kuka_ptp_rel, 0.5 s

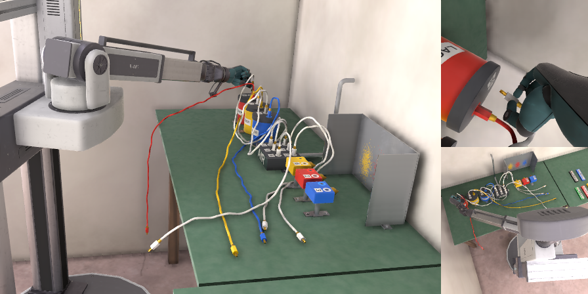R joints -68 77 253 -91 -30 17, 511 772 965, 97 -1 -24, 1 100 1, 0, tips 20 35 106, 19 56 103, 7 32 69, -8 29 64, -17 31 56. Torso joints 696. Base. Camera 611 -1306 1518, -10 92 -38, 99 13 5

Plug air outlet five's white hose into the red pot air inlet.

PTP_REL {A1 -0.31, A2 -1.24, A3 1.9, A4 -2.04, A5 -0.35, A6 2.45}
GRIP(0.3)
